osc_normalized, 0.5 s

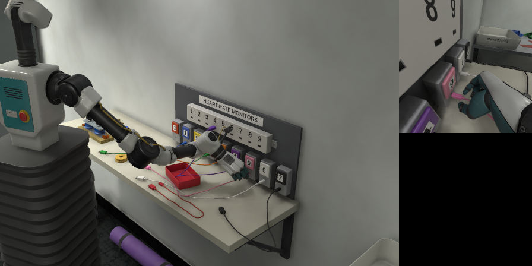R 375 -729 914, 47 -26 -85, -48 -88 0, 10, tips 15 29 124, 15 64 125, 6 44 74, -10 40 64, -21 39 59. Base. Camera -1200 -1150 1829, 85 34 -41, 37 -93 1

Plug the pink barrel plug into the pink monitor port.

[0.001, 0.004, -0.001, 0.000, 0.000, 0.000, 0.92, -0.004, 0.022, 0.004, 0.001, -0.024, 0.000, 0.000, 0.000, 0.000, 0.000, 0.000, 0.008, 0.000, 0.000, 0.000, 0.000, 0.000, 0.000]
